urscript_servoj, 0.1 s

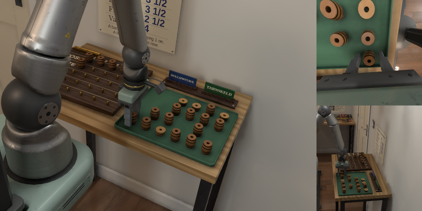R joints 12 23 0 140 0 17 -105, 355 -70 885, 0 0 -100, -100 -4 0, 46. Torso joints 558. Base. Camera -352 -443 1526, 75 31 -59, 44 -89 9
servoj([0.2175, 0.4019, -0.0015, 2.4499, 0.0011, 0.2886, -1.8323])
rq_move(149)
set_torso([0.558])
set_base([0.000, 0.000, 0.0000])

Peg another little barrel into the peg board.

rq_move(242)
